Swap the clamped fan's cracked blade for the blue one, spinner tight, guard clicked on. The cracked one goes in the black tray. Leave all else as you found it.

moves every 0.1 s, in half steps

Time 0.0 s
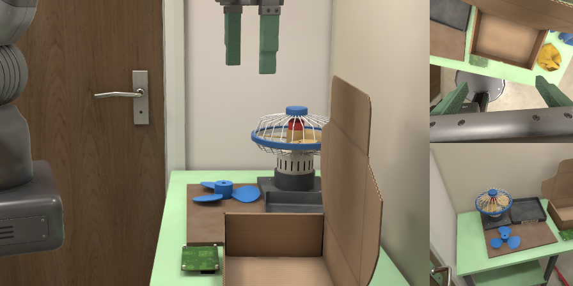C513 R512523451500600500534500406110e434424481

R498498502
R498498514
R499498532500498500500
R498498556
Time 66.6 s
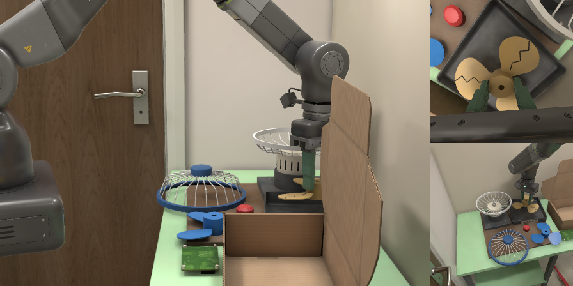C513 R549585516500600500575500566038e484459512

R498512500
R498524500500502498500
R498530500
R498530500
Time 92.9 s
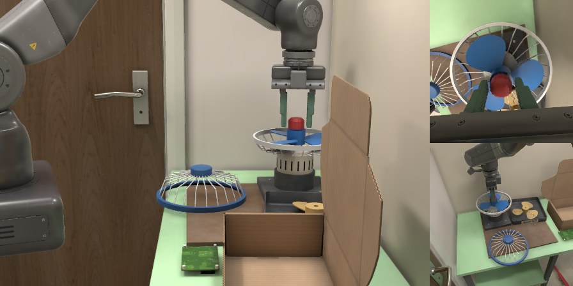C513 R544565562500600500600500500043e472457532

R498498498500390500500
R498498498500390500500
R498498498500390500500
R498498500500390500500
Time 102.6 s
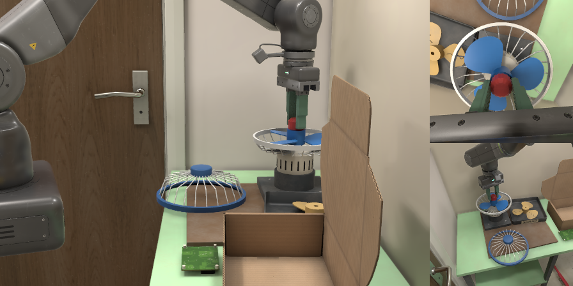C513 R544565562500600500476500597032e472456532

R498500498502608500500
R498500498502610500500
R498500498502610500500
R498500498502610500500
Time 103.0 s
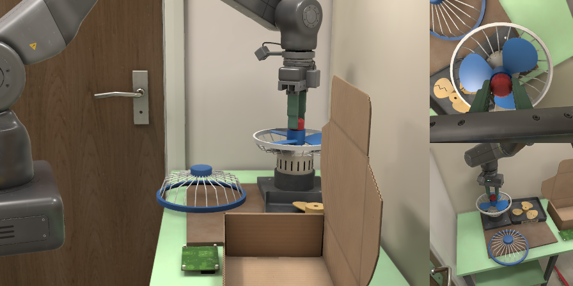C513 R544565562500600500555500584032e472457532

R498500498502610498500
R498500498502610498500
R498500498502610498500
R498500498500610500500
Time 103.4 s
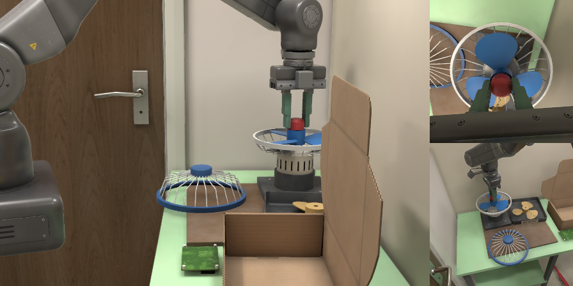C513 R544565562500600500599500516032e472457532

R498500498500610498500
R498500498500610498500
R498500498500610498500
R498500498500610498500
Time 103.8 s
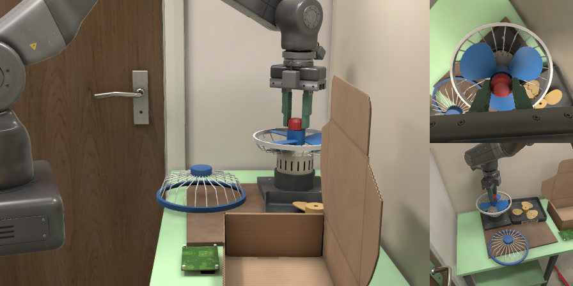C513 R544565562500600500578500438032e472457532

R498500498500610498500
R498500498500610498500
R498500498500610500500
R498500498500610500500
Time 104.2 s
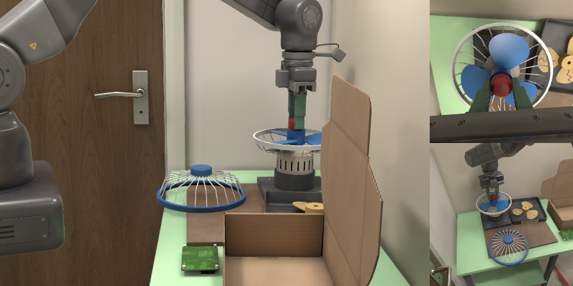C513 R544566562500600500507500400032e472456532

R498500498500610500500
R498500498500610500500
R498500498500610500500
R498500498500610500500
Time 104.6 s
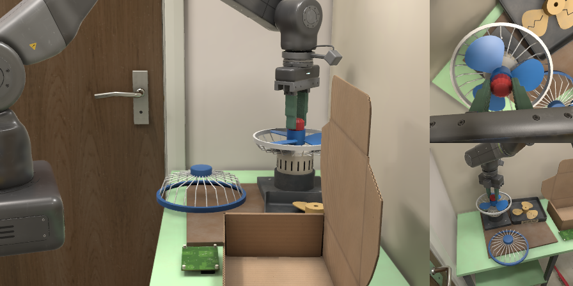C513 R544566562500600500431500428032e472456532

R498500498500610500500
R498500498500610500500
R498500498500610500500
R498500498500610500500
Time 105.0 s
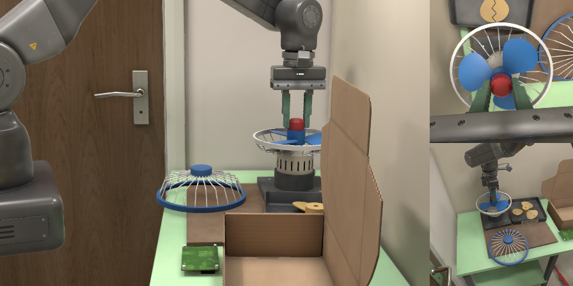C513 R544566562500600500400500503032e472457532

R498500498500610500500
R498500498500602500511
R498500498500564500500
R498500498500524500500
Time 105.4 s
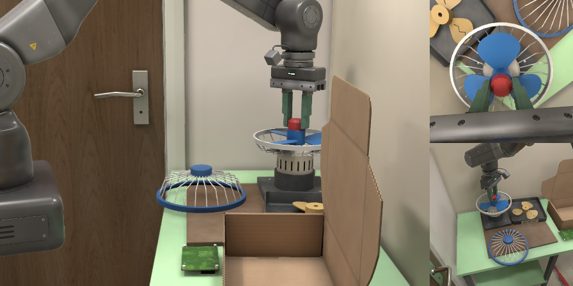C513 R544566562500600500424500565042e472457532

hold
R500496500500492498500
R500496500500452498500
R498498500500412500500
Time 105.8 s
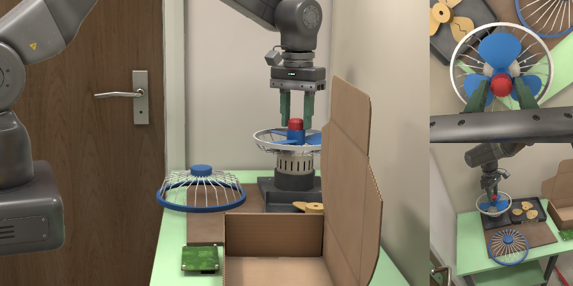C513 R544566562501600500417501555043e472457532

R498498498500394500500
R498498498500390500500
R498498498500390500500
R500498500500390500500
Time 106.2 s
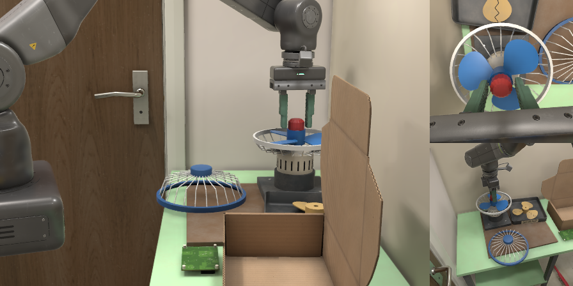C513 R544566562501600500403501477043e472456532

R500498500500390500500
R498500498500390500500
R498500498500390500500
R498498498500390500500
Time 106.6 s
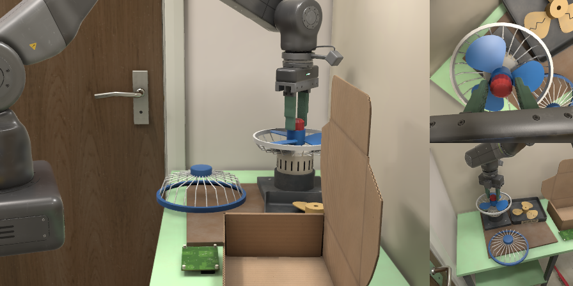C513 R544566562500600500452500413043e472457532

R498498498500390500500
R498498498498390500500
R498498500498390500500
R498498500500390500500
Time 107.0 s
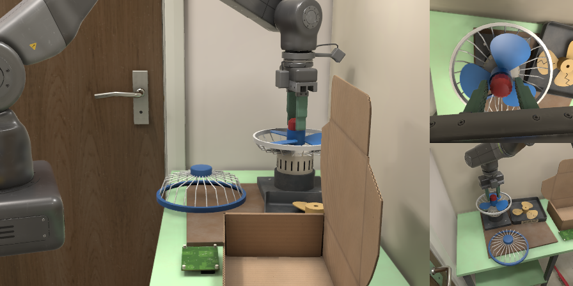C513 R544566562500600500532500405043e472457532

R498498498500390500500
R498498498500390500500
R498498500500390500500
R500498500500392500500
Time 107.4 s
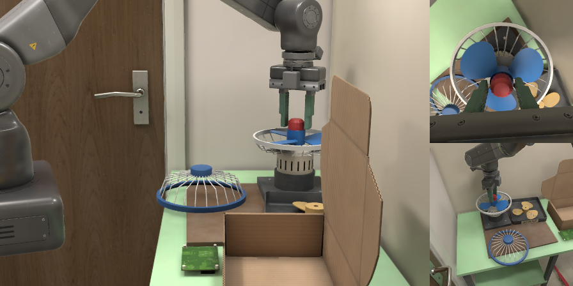C513 R544566562500600500592500460043e472456532

R500498498500392500500
R498500498500390500500
R498500498500390500500
R498498498500390500500
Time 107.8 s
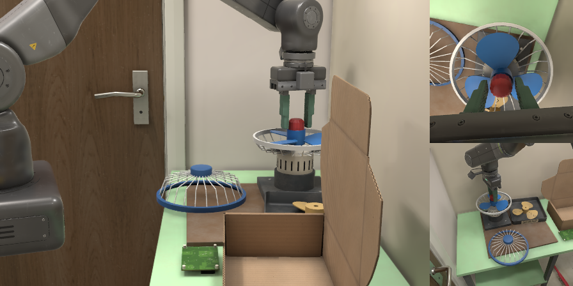C513 R544566562500600500591500540043e472457532

R498498498500390498500
R498498500500390498500
R498498500500390500500
R498498498500390500500
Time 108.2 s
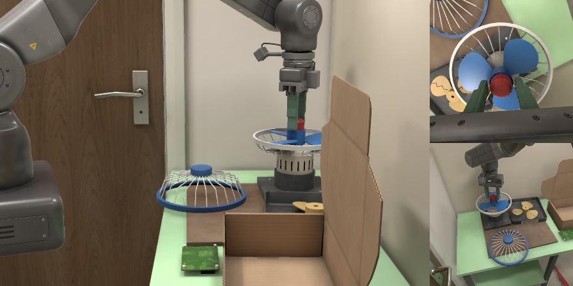C513 R544566562500600500532500595043e472457532

R498498498500390500500
R498498498500398500500
R500498500500436500500
hold
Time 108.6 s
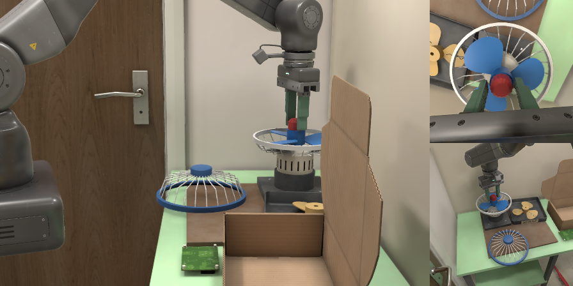C513 R544566562500600500464500593043e472457532

R498498498
R498498498500500498460
R498498498500500498460
R498498500500500500460
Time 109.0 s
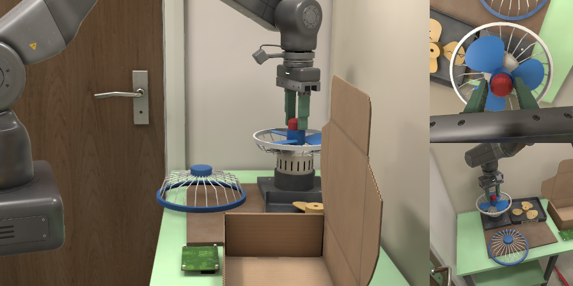C513 R544566562501600500463500593043e472456532

hold
R498500498500500500465
hold
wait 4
R498500498500544500500
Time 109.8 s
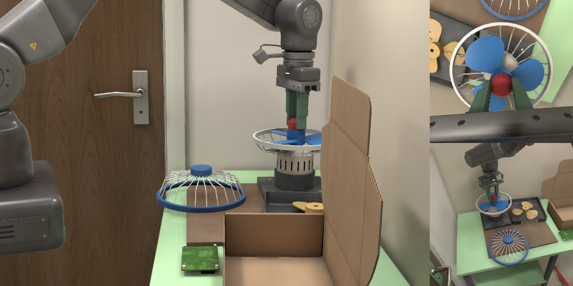C513 R544566562500600500463500593032e472457532

R498500498500588500500
R498500498500604500500
R498500498500604500500
R498500498500604500500
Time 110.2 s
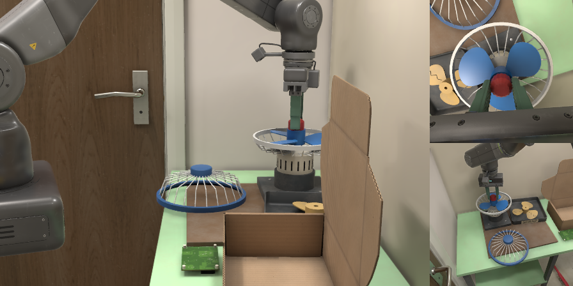C513 R544566562500600500533500594032e472457532

R498500498502604500500
R498500500502606500500
R498500498500608500500
R498500498500610500500
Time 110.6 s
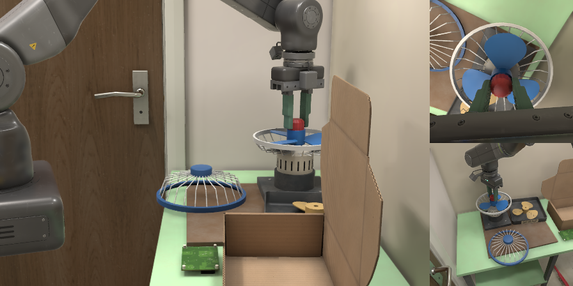C513 R544566562500600500589500545034e472457532

R498500498500610500500
R498500498500610500500
R498500498500610500500
R498498498500610500500
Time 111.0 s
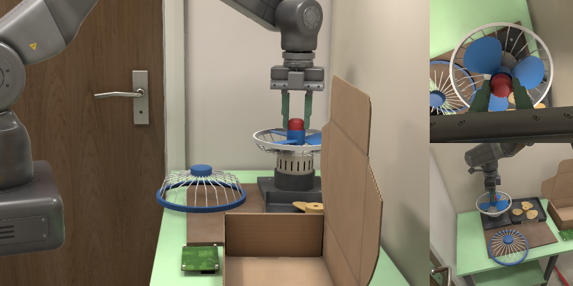C513 R544566562500600500594500467033e472457532

R500498500500608498500
R500498500500608498500
R500498498500608498500
R498498498500596498500
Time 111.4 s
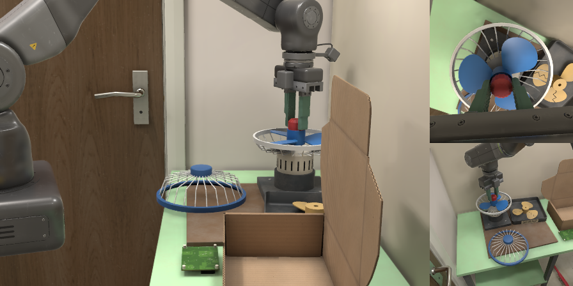C513 R544566562500600500544500410034e472457532

R498498498500586500500
R498498498500578500500
R498498498500570500500
R498498498500548500500
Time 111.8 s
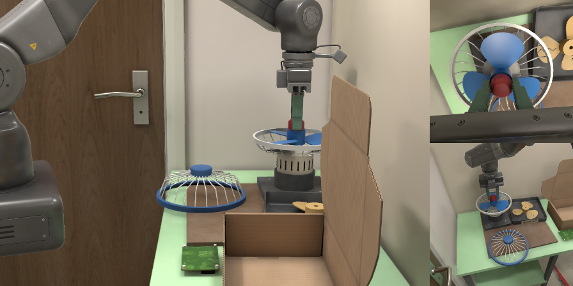C513 R544566562500600500489500401033e472457532

hold
hold
hold
R498498498500524500500
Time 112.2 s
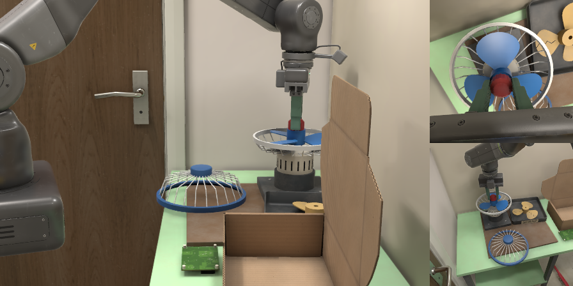C513 R544566562500600500481500402033e472457532

R498498498500542500500
R500498498500548498500
R500498498500546498500
R498498500500528500500
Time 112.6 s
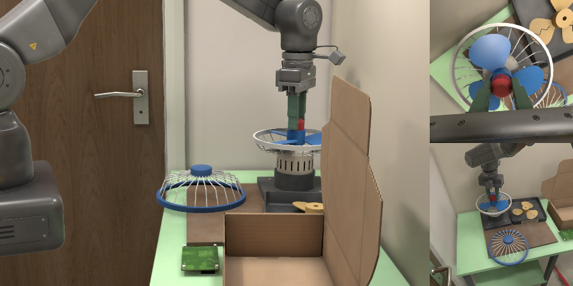C513 R544566562500600500453500412033e472457532

R498498500500514500500
hold
hold
R498498498500506500517
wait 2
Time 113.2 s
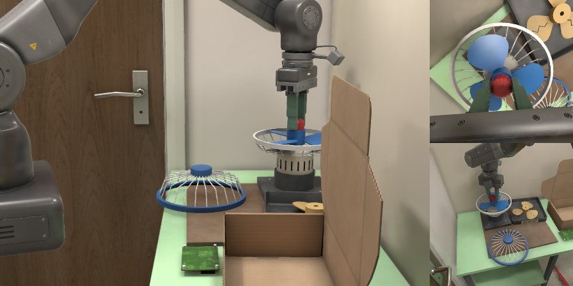C513 R544566562500600500449500414032e472457532

hold
hold
hold
hold
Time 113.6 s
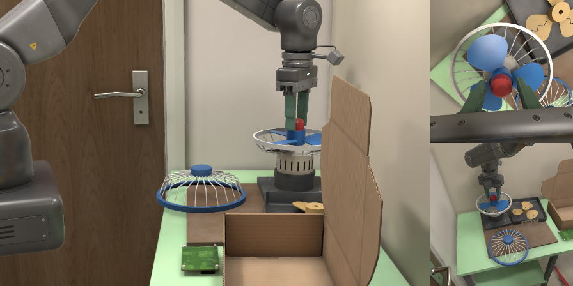C513 R544566562500600500447500415049e472457532

hold
R498482500
R496466499502498500516
R486460496502488500500
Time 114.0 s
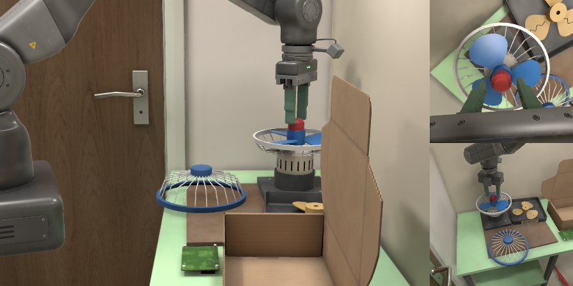C513 R543561562500600500449500414049e471455531

R473466494500478500500
R447480490500472500500
R421498486500468500500
R407514484500466500500
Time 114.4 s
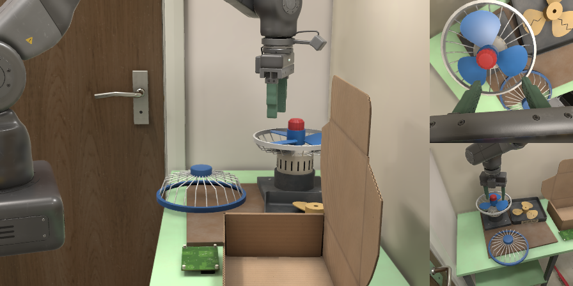C513 R530559560500600500469500405065e463447528

R403522484500466500500
R405530484500466500500
R405534484500466500500
R407538486500466500500
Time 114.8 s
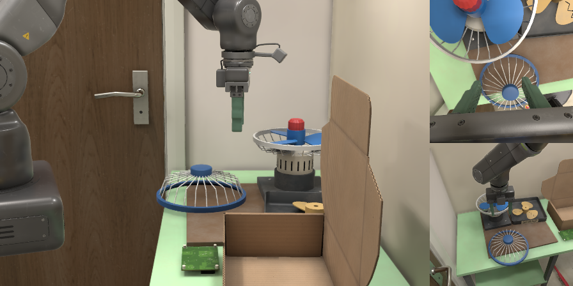C513 R512565557501600500492500400065e453441527

R411542485500466500500
R423546487498466502500
R437546489500466502500
R459540492500466500500
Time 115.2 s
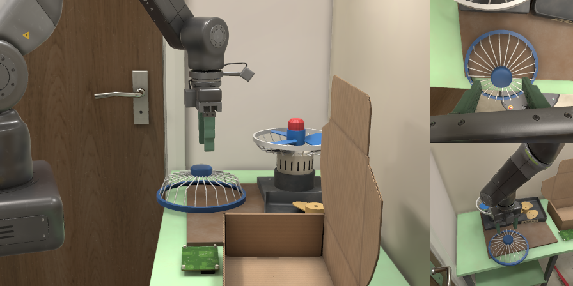C513 R494576554500600500521500402065e449440530

R479530495500468500500
R490514497500480500500
hold
R498498498
hold
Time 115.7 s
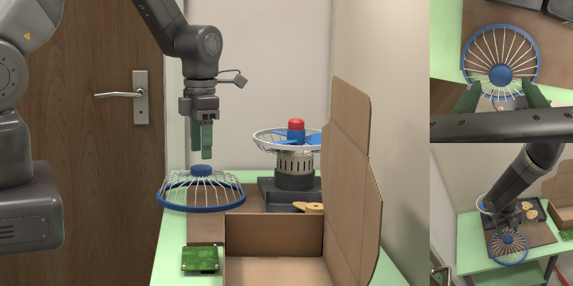C513 R493579554501600500533500406065e449441532

R500502500
R500512500
R500524500
R498532500
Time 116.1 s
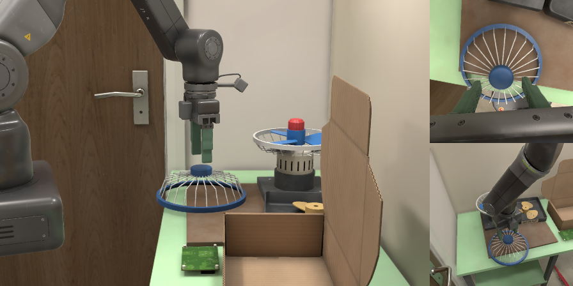C513 R493581554501600500533500405065e451443534

R498532498
R498528498
R498520498
R500510500
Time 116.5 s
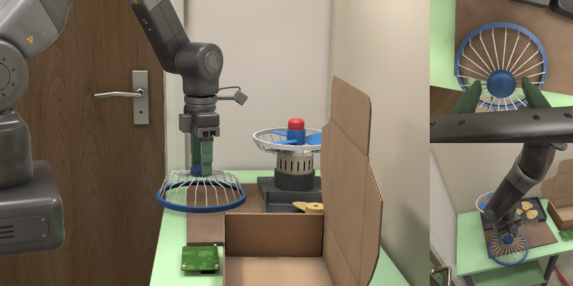C513 R493588554500600500533500405065e454447537

hold
R498498498
hold
R498498498500500500460
R498498498500500502460
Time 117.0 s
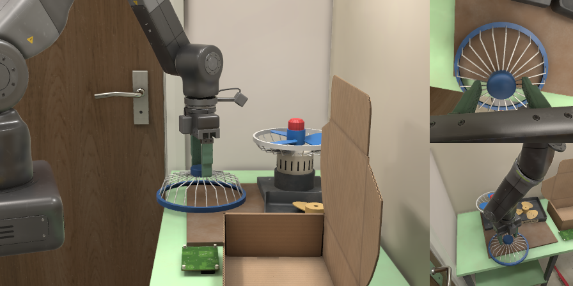C513 R493589554500600500533500405065e454447538

R498498498500500500460
hold
hold
R498500498500500500460
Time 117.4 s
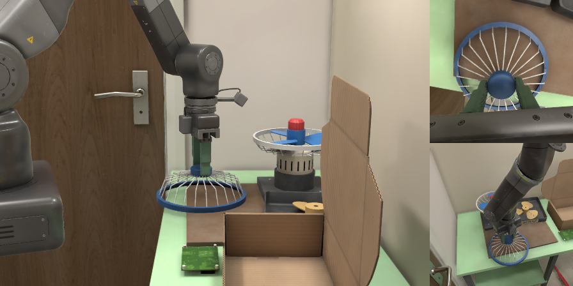C513 R493589554500600500533500405044e454447538

R500500498500500500490
R500500498500500500490
R498500500500500500490
hold
hold
hold
R500500498
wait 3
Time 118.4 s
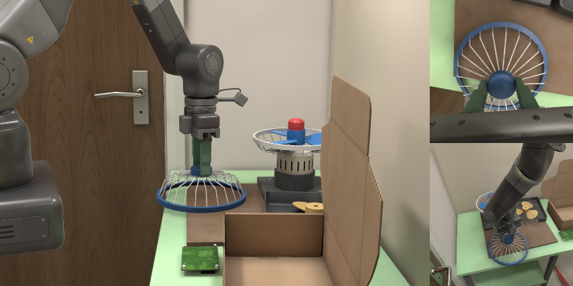C513 R493589554500600500533500405044e455447538

R498486498
R498474498
R498468498
R498472498
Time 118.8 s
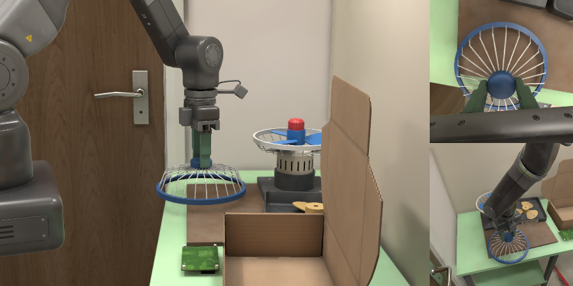C513 R493584554500600500533500405044e452445535

R500482500
hold
R498498498
hold
hold
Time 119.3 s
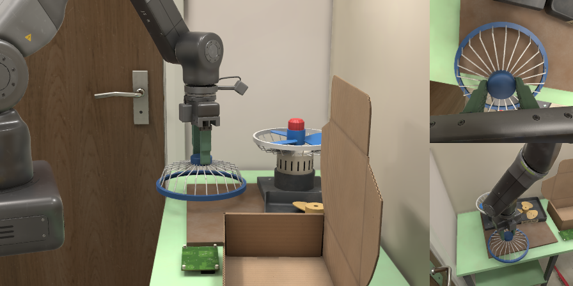C513 R493583554500600500533500405044e451443534

R500490498502490500500
R500480500500480500500
R498466498500476500500
R498452498500474500500
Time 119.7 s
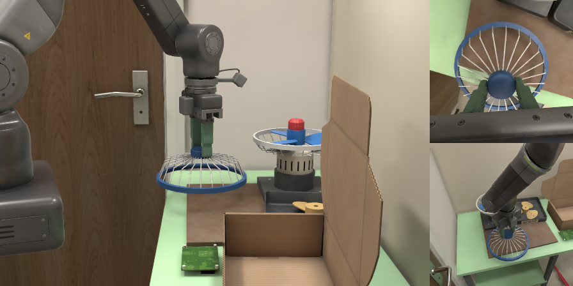C513 R493577554500600500546500411044e449441532

R502428498500474500500
R506408501500474500500
R510398499500474500500
R512396500500474500500
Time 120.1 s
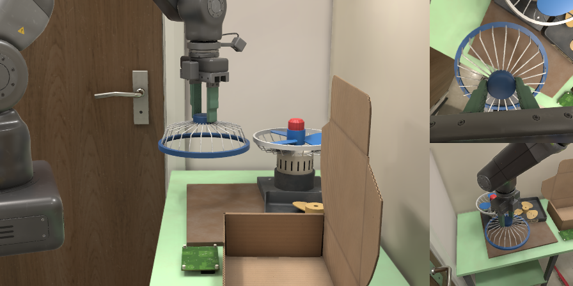C513 R495557555500600500563500422044e441433522

R518396501500474500500
R524398502500476500500
R534400503500476500500
R542404506500474500500
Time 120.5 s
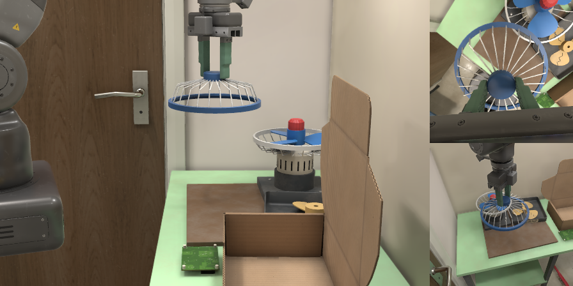C513 R500538555500600500575500434044e434428514

R553412508500474500500
R566422508500476500500
R581444510500476500500
R593468514500474500500
